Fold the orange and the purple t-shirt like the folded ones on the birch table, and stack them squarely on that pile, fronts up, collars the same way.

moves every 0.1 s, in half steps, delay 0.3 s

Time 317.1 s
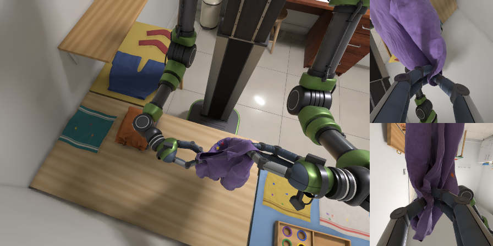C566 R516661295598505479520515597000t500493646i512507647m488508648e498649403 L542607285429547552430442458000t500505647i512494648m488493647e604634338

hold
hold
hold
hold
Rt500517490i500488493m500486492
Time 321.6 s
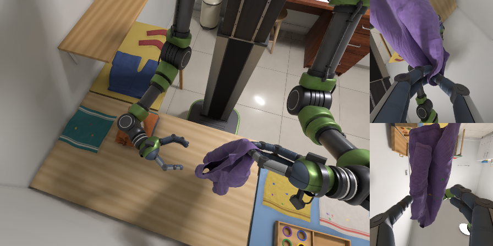C566 R499667298598504479520512597072t500455646i512544647m488544647e491647399 L542606286429547553430441459000t500505647i512494648m488493647e604634338

hold
hold
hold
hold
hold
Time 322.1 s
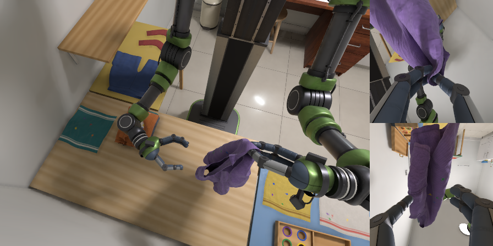C566 R499667298598504479520512597072t500455646i512544647m488544647e491647399 L542606286429547553430441459000t500505647i512494648m488493647e604634338

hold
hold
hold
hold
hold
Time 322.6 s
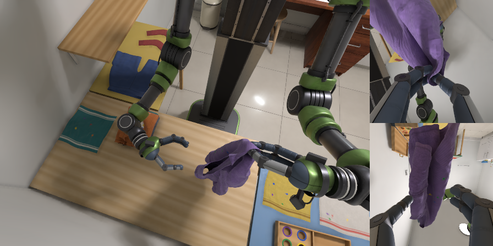C566 R499667298598504479520512597072t500455646i512544647m488544647e491647399 L542606286429547553430441459000t500505647i512494648m488493647e604634338

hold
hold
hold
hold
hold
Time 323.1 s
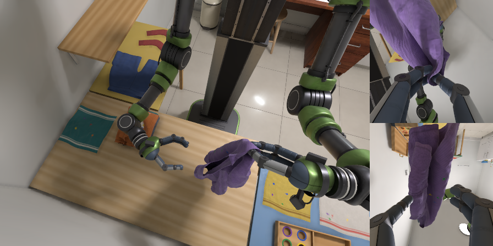C566 R499667298598504479520512597072t500455646i512544647m488544647e491647399 L542606286429547553430441459000t500505647i512494648m488493647e604634338

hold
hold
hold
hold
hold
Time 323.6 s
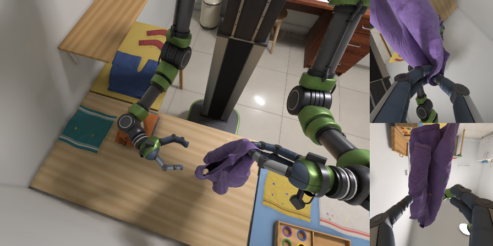C566 R499667298598504479520512597072t500455646i512544647m488544647e491647399 L542606286429547553430441459000t500505647i512494648m488493647e604634338

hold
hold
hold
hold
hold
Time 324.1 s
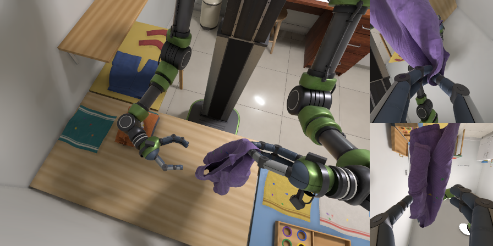C566 R499667298598504479520512597072t500455646i512544647m488544647e491647399 L542606286429547553430441459000t500505647i512494648m488493647e604634338

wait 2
R499498504500498500500 L501498506500504500500
R497496505502494500500 L504498507500508500500
R497494505502492500500 L504498509500510500500
R497494503502490500500 L504498509500512500500
R497494503502490500500 L505498511500514500500
R495494505504488499500 L505498513500514500500
R495492505504486499500 L505498513500516500500
R495492505504486501500 L505498515500516500500
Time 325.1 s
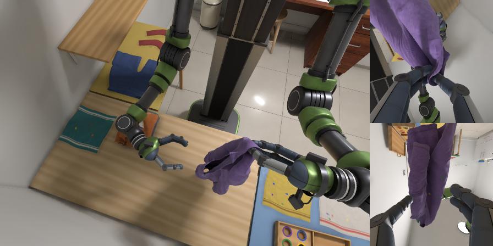C566 R498666298599504483516511598072t500455646i512544647m488544647e490646397 L542606287432547556428441462000t500505647i512494648m488493647e604633337

R495492505504486501500 L505498515500518500500
R495490505504486499500 L505498515500518500500
R493492506504486499500 L505498515500518500500
R493492506504484499500 L505498515500518500500
R495492505502484502500 L505498515500518500500
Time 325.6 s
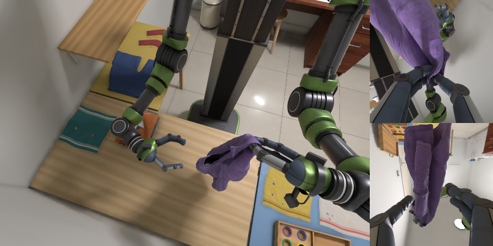C566 R497665299600504493507508599072t500455646i512544647m488544647e487644393 L543606289439547564425441470000t500505647i512494648m488493647e603632334

R495492505502486502500 L505498515500518500500
R497492505502486500500 L505498513500518500500
R497492505504486499500 L505498513500516500500
R497492505504488499500 L503498514500516500500
R497492505504490501500 L503498514498514500500
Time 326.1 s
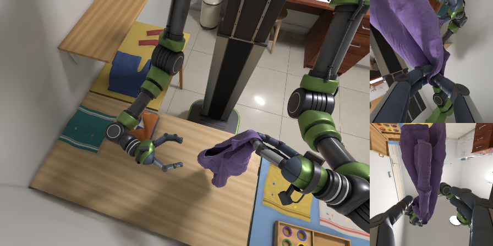C566 R496664300600504504496506600072t500455646i512544647m488544647e484641387 L544606292448547571421442481000t500505647i512494648m488493647e601629332

R497494505502490502500 L503498512498512502500
R497494505502492500500 L504498509500510500500
L504498507
L503498505500504500500
R503498503500498500500
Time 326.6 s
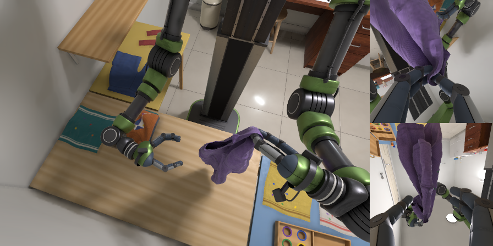C566 R495663301599503512487503599072t500455646i512544647m488544647e481639383 L545606294456547576420441490000t500505646i512495648m488493647e599628330

R503498503
hold
hold
R500498502
hold
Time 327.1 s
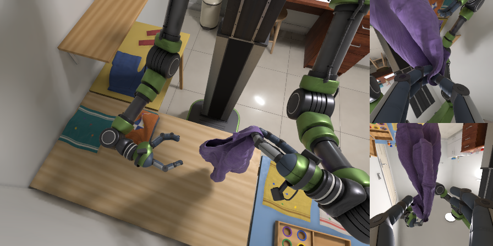C566 R495662301599503515485503599072t500455646i512544647m488544647e480638382 L546606295458547578420441492000t500505646i512495648m488493647e599627330

hold
hold
hold
hold
hold
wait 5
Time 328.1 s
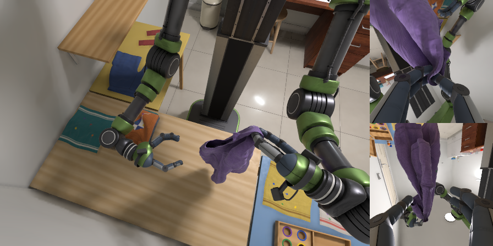C566 R495662301599503515485503599072t500455646i512544647m488544647e480638381 L546606295458547578420441492000t500505646i512495648m488493647e599627330

hold
R508498500t500505500i500492500m500493500
R514496499498500500500i500490500m500490500
R522496497496500499500t500505500i500495500m500495500
R524496497t500505500i500495500m500495500
R528496496496498499500t500505500
R528494498496498499500t500503500
R532494497496498499500t500509499i500492499m500492499
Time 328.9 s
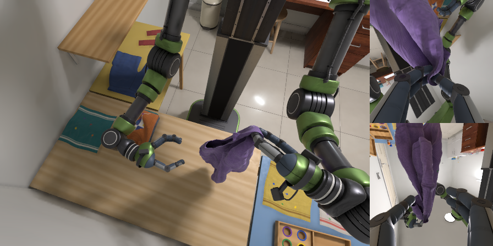C566 R497662300599503515485504599060t500459646i512537647m488537647e481638381 L546606295458547578420441492000t500505646i512495648m488493647e599627330

R533496499495500497500t500503500i500498500m500497500
R534496499493500497500t500500501i500501500m500501500
R534498499t500497500m500503500
R535498501496498499500t500498500
R535498502
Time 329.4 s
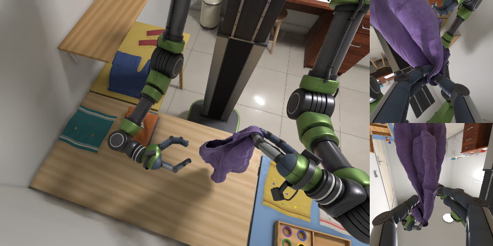C566 R503662299599502516484507598047t500467645i512531646m488531646e484639382 L546606295458547578420441492000t500505646i512495648m488493647e599627330

R534498505
R534498507
R532498507
R533500509
R530498508
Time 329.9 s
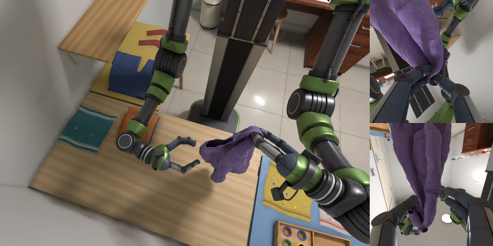C566 R510661299599502517483510598052t500465646i512534646m488534646e487640383 L546606295458547578420441492000t500505646i512495648m488493647e599627330

R527500510
R523498509
R520500508
R513498505
hold
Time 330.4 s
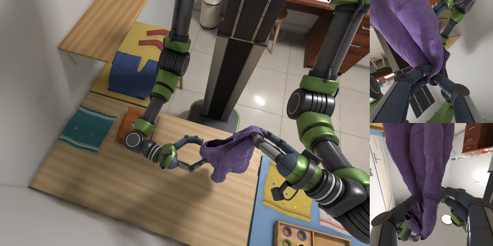C566 R516662300599502517483510598052t500465646i512534646m488534646e490642386 L546606295458547578420441492000t500505646i512495648m488493647e599627330

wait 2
R501498504t500505500i500495500m500495500
R503496503
Rt500505500i500495500m500495500
R503494503t500505500i500495500m500495500
R503494503t500505500i500495500m500495500
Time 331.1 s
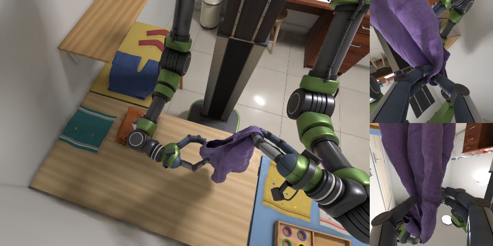C566 R519662301599501517483510598051t500465646i512533646m488534646e492643388 L546606295458547578420441492000t500505646i512495648m488493647e599627330

R503494503t500505500i500495500m500495500
Rt500505500i500495500m500495500
Rt500505500i500495500m500495500
Rt500505500i500495500m500495500
Rt500505500i500495500m500495500
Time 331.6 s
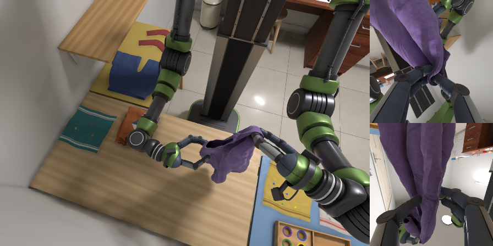C566 R519661301599501517483510598035t500473646i512526647m488526646e492644388 L546606295458547578420441492000t500505646i512495648m488493647e599627330

Rt500505500i500495500m500495500
Rt500505500i500495500m500495500
Rt500505500i500495500m500495500
Rt500505500i500495500m500495500
Rt500505500i500495500m500495500
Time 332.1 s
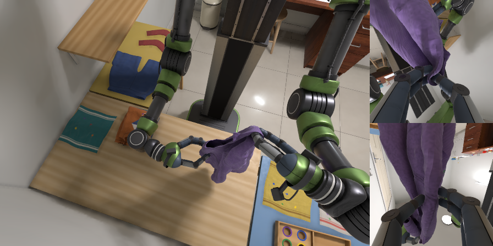C566 R519661301599501517483510598020t500481646i512519647m488519647e492644388 L546606295458547578420441492000t500505646i512495648m488493647e599627330

Rt500505500i500495500m500495500
Rt500505500i500495500m500495500
Rt500505500i500495500m500495500
Rt500505500i500495500m500495500
Rt500505500i500495500m500495500
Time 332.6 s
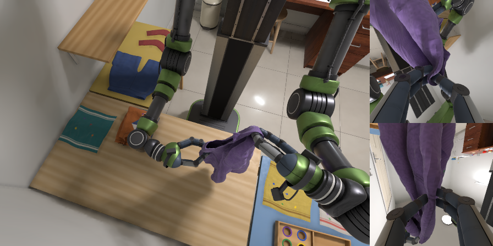C566 R519661301599501517483510598006t500488646i512512647m488512647e492644388 L546606295458547578420441492000t500505646i512495648m488493647e599627330

Rt500506500i500494500m500494500
Rt500506499i500494499m500494499
Rt500506497i500495498m500495498
Rt500516492i500487494m500487494
Rt500523487i500481491m500481491
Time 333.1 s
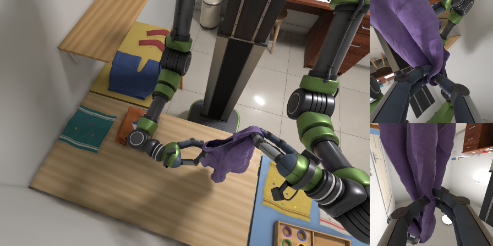C566 R519661301599501517483510598000t500493647i512507648m488507648e492644388 L546606295458547578420441492000t500505646i512495648m488493647e599627330

Rt500526485i500480489m500479489
Rt500525485
R498498502 L500500502500498500500
R492494502498502502500 L502500500500496500500
R484490503497504505500i500481490 L502502498500492500500
R478488503493506506500 L503504495500490500500
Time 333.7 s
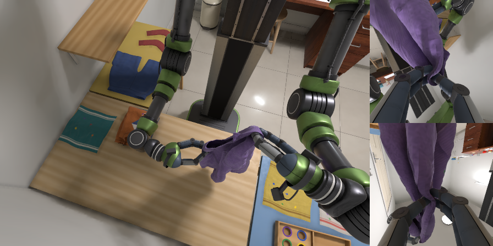C566 R519661301599501517483510598000t500494646i512505647m488506648e492644388 L546606295458547578420441492000t500505646i512495648m488493647e599627330

R474486504492508508500 L503506495500488498500
R472484502492508508500 L503508493500488498500
R470482503492510508500 L503508493500486498500
R468480503490510508500 L502508491500484500500
R468478503490510508500 L504510491502484498500
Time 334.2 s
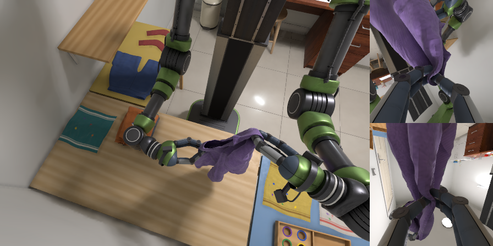C566 R515659301599506513486513598000t500494646i512505647m488506648e491644389 L546607294454547575420442487000t500505646i512495648m488493647e600628331

R466474501488510511500 L504510489502482498500
R466472501488510511500 L504510489500482498500
R464470502488510511500 L504510489500482498500
R464470502488512511500 L504512489500482498500
R464468502488512511500 L504512489500480498500
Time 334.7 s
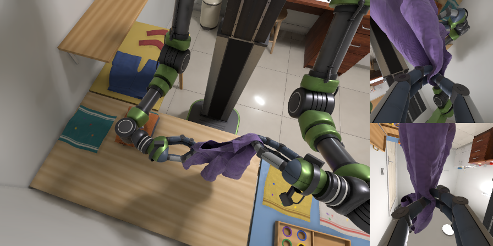C566 R508655301599513505492519598000t500495646i512505647m488506648e491645392 L546609291446547570421443477000t500505646i512495648m488493647e602630333

R466468501488512513500 L504512489500478498500
R466466501488512513500 L506512489500478500500
R467466501487512513500 L505512487500480500500
R467464499487510513500 L503512487500480498500
R469462499487508513500 L503512487500480498500
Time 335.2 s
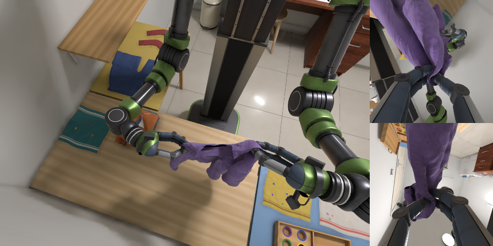C566 R500649300597522495499527596000t500495646i512505647m488506648e489645395 L546612288437548561424444466000t500505646i512494648m488493647e605633336

R469460499489506515500 L504512489502478498500
R471460498489504517500 L504512489502480498500
R473458500490502519500 L504510489500480498500
R475456499490502519500 L504510489500480498500
R475456499490502519500 L504510489500480498500
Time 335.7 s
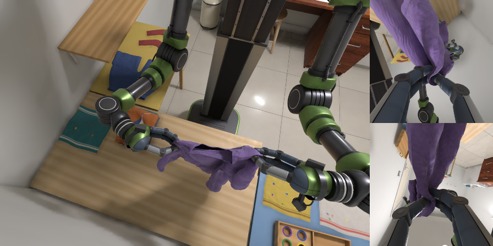C566 R493641299594531486502536593000t500495646i512505647m488506648e488645395 L547615284429549551430445455000t500505646i512494648m488493647e606636340

R477458499489500517500 L504512489500482498500
R479458498489500517500 L504510489500482498500
R481458498491500514500 L504510489500482500500
R483460498491502514500 L502510491502484500500
R484460500491502514500 L503508493500484500500
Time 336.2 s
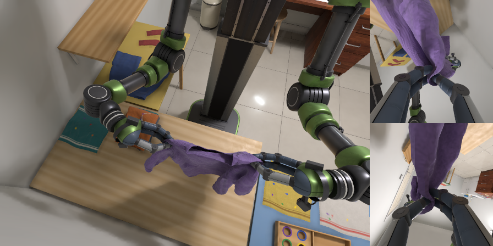C566 R487633299589542483497543590000t500495646i512504647m488506648e485644392 L547618281423550540436446445000t500505646i512494648m488493647e608639345

R485464499493502514500 L503506493500486498500
R487466499492500512500 L503506493500486498500
R489468498494500510500 L503506493500488498500
R492472500494500510500 L503506495500490500500
R494482501 L502502498500494500500
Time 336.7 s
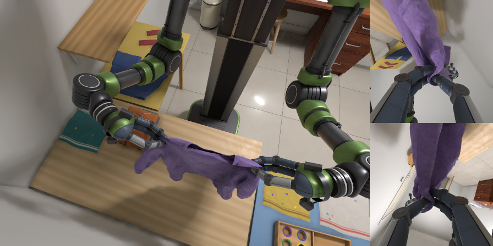C566 R483625298584550479493548587000t500495646i512504647m488506648e482642389 L548620278420550531442447438000t500505646i512494648m488493647e608641348

hold
hold
hold
hold
hold
